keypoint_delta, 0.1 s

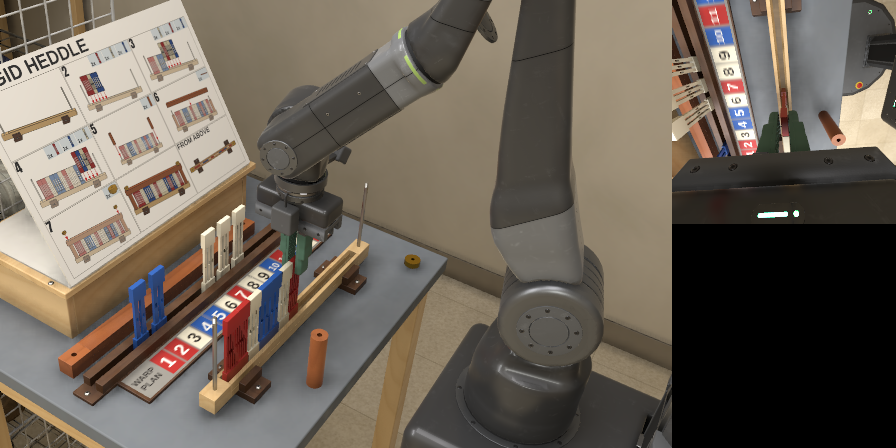R 3 666 839, 0 100 0, 86 0 -51, 11. Base. Camera 801, 5 58 81, 100 -9 0

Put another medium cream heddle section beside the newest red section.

R501478500499501500499501500 B500500500
